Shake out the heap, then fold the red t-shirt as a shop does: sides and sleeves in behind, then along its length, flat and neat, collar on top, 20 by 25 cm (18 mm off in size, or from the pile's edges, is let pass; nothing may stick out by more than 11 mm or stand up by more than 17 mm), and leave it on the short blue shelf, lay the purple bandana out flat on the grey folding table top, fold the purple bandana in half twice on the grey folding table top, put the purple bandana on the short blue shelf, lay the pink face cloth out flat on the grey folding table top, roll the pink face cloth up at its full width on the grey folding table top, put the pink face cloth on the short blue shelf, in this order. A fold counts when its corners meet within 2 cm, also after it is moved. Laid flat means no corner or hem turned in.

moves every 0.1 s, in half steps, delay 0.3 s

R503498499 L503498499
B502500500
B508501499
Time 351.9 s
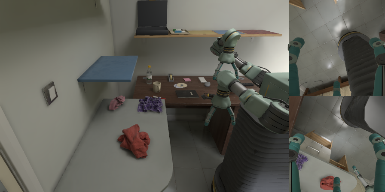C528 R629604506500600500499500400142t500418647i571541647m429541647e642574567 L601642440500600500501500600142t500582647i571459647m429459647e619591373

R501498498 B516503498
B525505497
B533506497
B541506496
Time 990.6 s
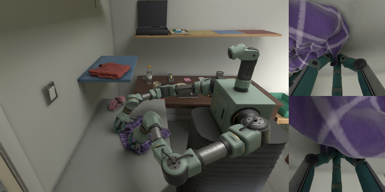C528 R453689477452586485484475405000t500490647i507504648m495502649e539641526 L482681434453587516513525404000t500507648i508495648m494498649e529637357

Rt500509496i488492493m513493493
Rt500518489i476485483m524486483
Rt500525482i467479471m534480471
Rt500527481i465478468m535479468
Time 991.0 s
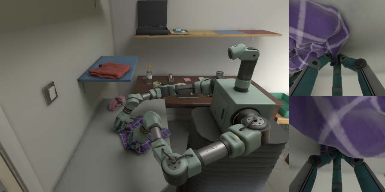C528 R453689477452586485484475405000t500493649i506505650m494504650e539641526 L482681434453587516513525404000t500507648i508495648m494498649e529637357

Rt500526482i466479469
Rm535480468
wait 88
R502500501
R502494496
R504486493
R506478489
R508472489
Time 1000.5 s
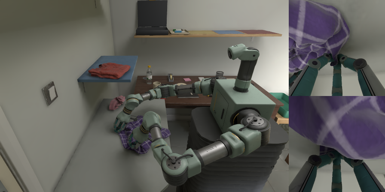C528 R453689477452586485484475405000t500495647i504504649m494503649e539642526 L482681434453587516513525404000t500507648i508495648m494498649e529637357

R511472488
R513472489
R516474488
R518476487t500501499i500498497m501499497
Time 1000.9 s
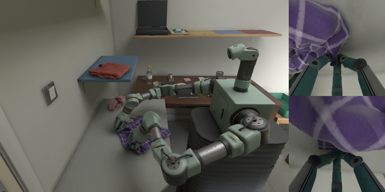C528 R454687475452587485484475405000t500495647i504504649m494503649e539640526 L482681434453587516513525404000t500507648i508495648m494498649e529637357

R520480488t500500499i501498498
R519482490
R516486495t500504497i495495496m505496496
R511490497t500505498i494494496m507495496
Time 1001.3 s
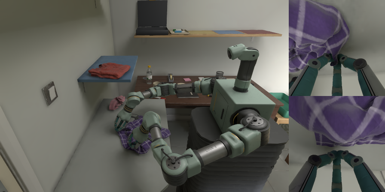C528 R456683473452587485484475405000t500494647i505504649m494503649e538638527 L482681434453587516513525404000t500507648i508495648m494498649e529637357

Rt500505498
Ri494495496
Rm506496496
hold
